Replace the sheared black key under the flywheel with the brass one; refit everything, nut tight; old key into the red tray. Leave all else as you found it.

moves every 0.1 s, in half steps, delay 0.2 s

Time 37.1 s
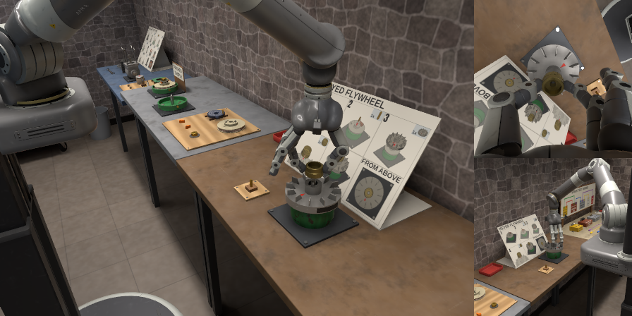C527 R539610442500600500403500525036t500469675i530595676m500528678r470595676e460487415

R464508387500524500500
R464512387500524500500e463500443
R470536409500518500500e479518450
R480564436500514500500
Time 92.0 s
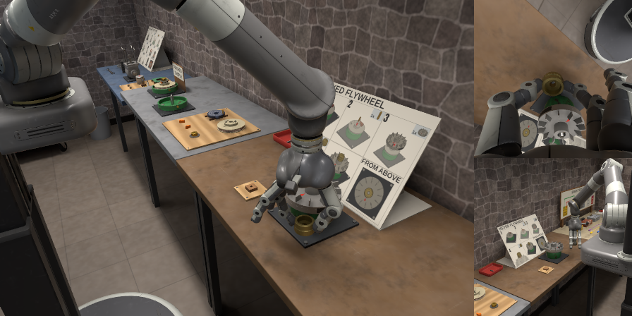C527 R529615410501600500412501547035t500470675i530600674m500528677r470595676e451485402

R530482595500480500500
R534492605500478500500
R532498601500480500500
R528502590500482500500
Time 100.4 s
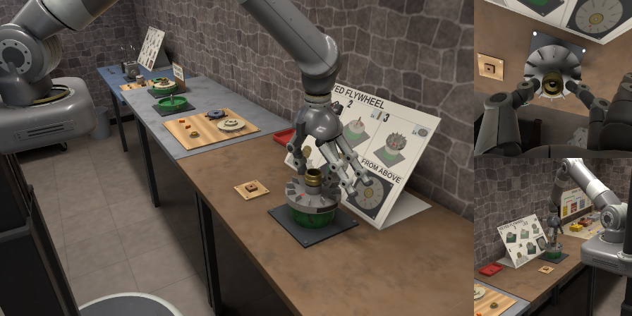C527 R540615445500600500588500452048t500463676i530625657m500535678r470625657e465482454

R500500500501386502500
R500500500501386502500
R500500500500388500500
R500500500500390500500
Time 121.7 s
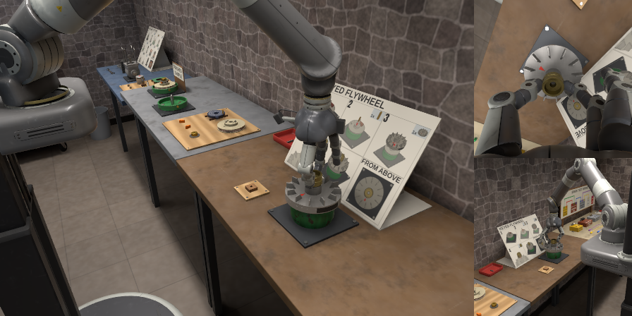C527 R540616445500600500566500575035t500470675i530595676m500528678r470596676e465483440

R503498501500610500500
R503498501500610500500
R502498499499610498500
R502498499499610498500
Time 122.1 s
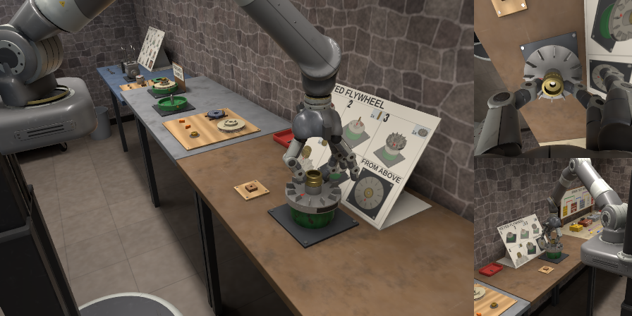C527 R540616445499600500599501489035t500470675i530595676m500528678r470594676e465483448

R502498499499610498500
R502498499500610500500
R502498499500610500500
R502498499499610498500
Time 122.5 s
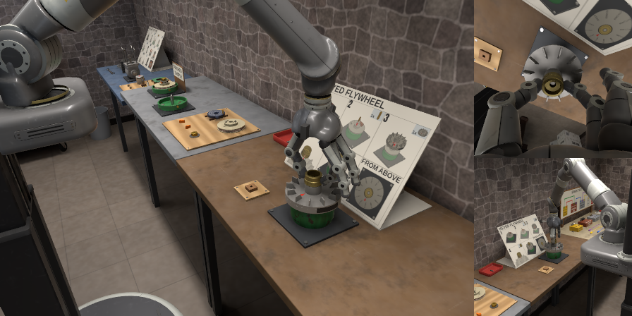C527 R540616445499600500557501418035t500470675i530595676m500528678r470594676e466484458

R502498499499610498500
R502498499500610500500
R502498499498610501500
R500498500498610501500
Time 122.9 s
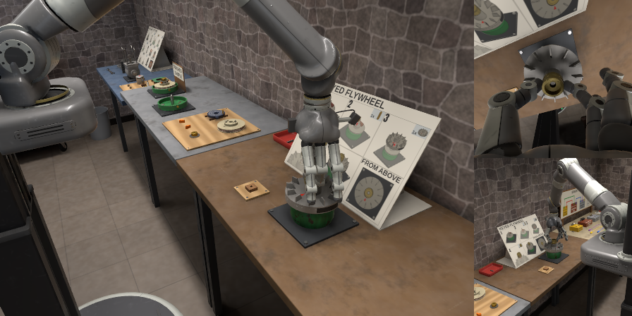C527 R540616445500600501487501401035t500470675i530595676m500528678r470594676e466486467

R500498500499610498500
R500498500499610498500
R500498500498610501500
R500498500498598501500
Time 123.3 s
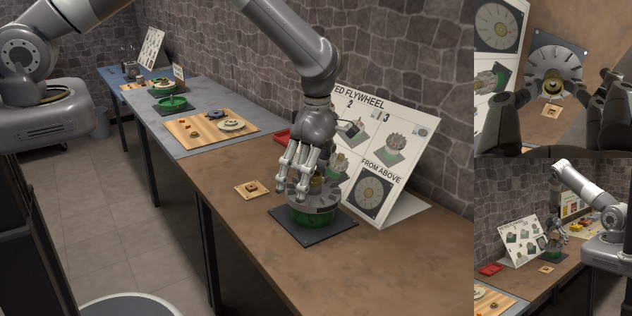C527 R540616445500600500411500454035t500470675i530595676m500528678r470594676e465490477

R500498500500580500500
R502498499500556500500e499510514
R502500499500530500500
R502502499500512500500
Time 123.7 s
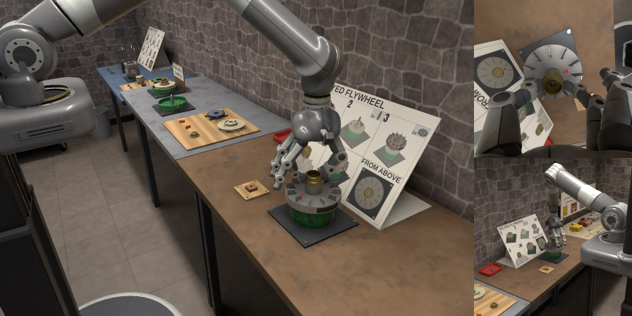C527 R540616445500600500400500504035t500470675i530595676m500528678r470594676e465495484

hold
hold
Rt500519493m500469488
Rt500506499m500491498
Rt500499500m500501500
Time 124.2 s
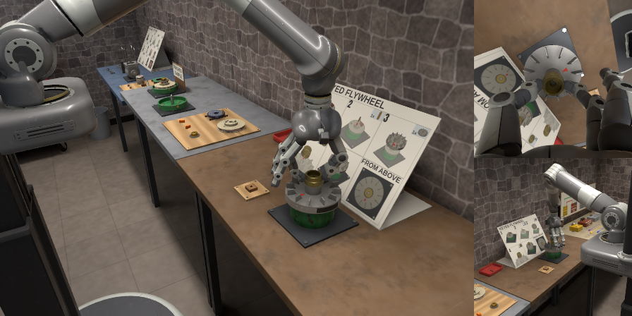C527 R540616445499600500400499506036t500470675i530595676m500529678r470594676e466495484

R500502500t500497500m500501500
Rt500496500m500502500
Rt500495500i500502499m500503500r500502499
Rt500492500i500515492m500508499r500516492
Ri500517491r500520489
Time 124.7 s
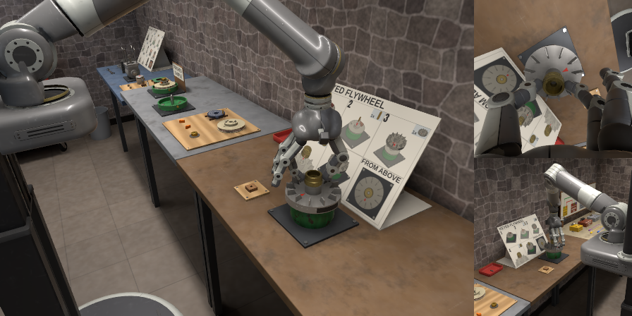C527 R540616445500600500400500507044t500466676i530595676m500533679r470595676e465495484

Ri500516490m500504500
Ri500515489r500515489
Ri500513490r500511492
Rm500499500r500509493
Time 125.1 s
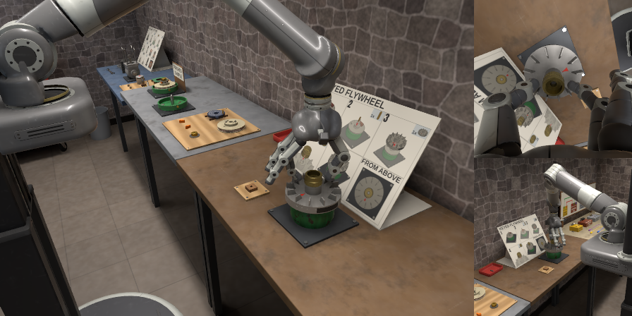C527 R540616445500600500400500507056t500460676i530612666m500539678r470613666e466495484

Ri500505496
Rr500502498
hold
R500498500t500494500m500505500
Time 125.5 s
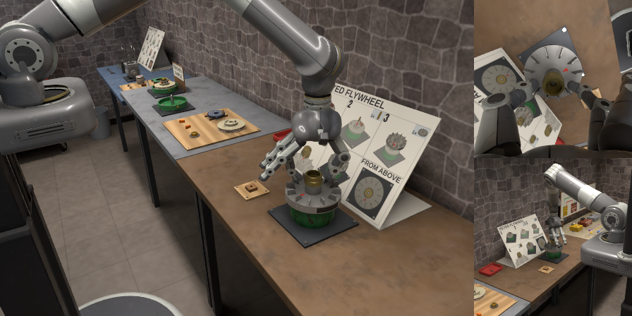C527 R540616445500600500400500507056t500460676i530624657m500539678r470624657e465495484

R500490500t500492500m500507500
R500476500
R497456499500498500500
R493440495500492500500
R485426485500480500500
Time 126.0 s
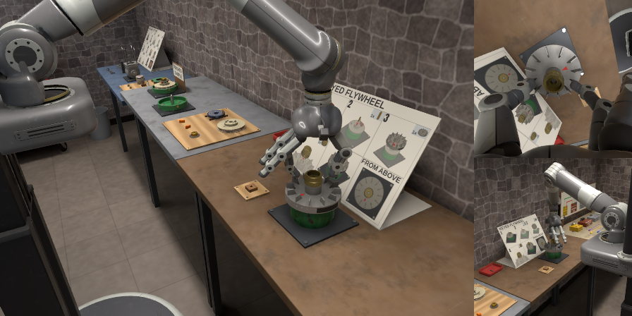C527 R540611445500600500400500507069t500453676i530624657m500545678r470625657e464492484

R476418477500468500500
R466414471501458502500
R465418469501454502500
R473438476498464501500
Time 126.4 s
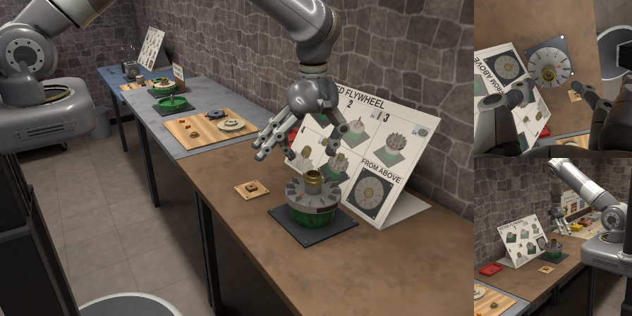C527 R534591440501600500402501479070t500452675i530624657m500545678r470625657e456478480

R482462485499478503500
R493484495499488503500
R499496498
hold
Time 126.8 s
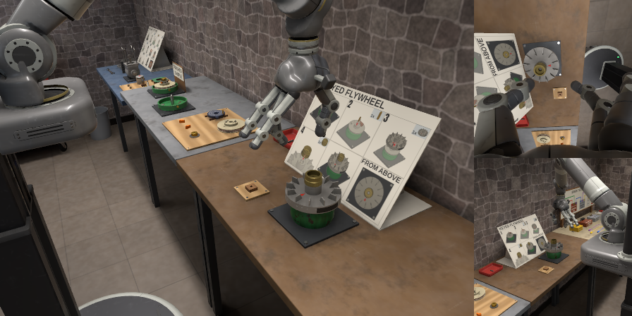C527 R530584437500600500407500464070t500452675i530624657m500545678r470625657e451470477

hold
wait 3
R500502500
hold
hold
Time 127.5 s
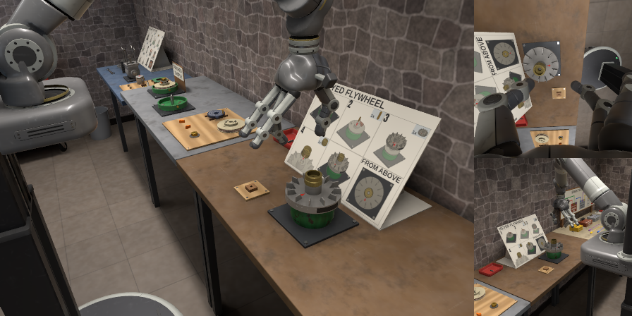C527 R530584437500600500407500464070t500452675i530624657m500545678r470625657e452470477

hold
hold
hold
hold
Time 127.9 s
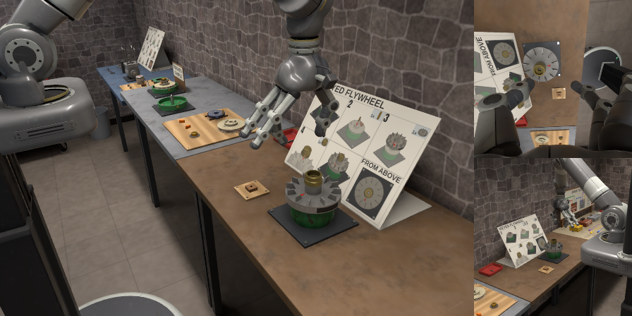C527 R530584437500600500407500464070t500452675i530624657m500545678r470625657e452470477

hold
hold
hold
hold
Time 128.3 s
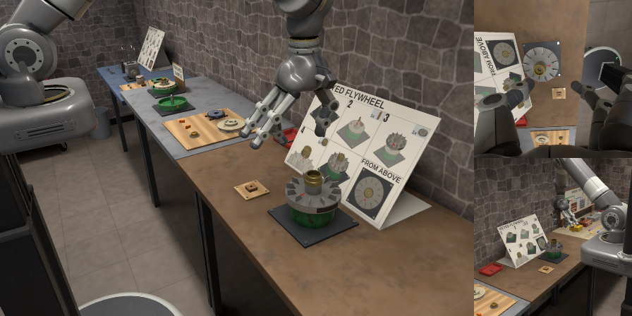C527 R530584437500600500407500464070t500452675i530624657m500545678r470625657e452470477

done
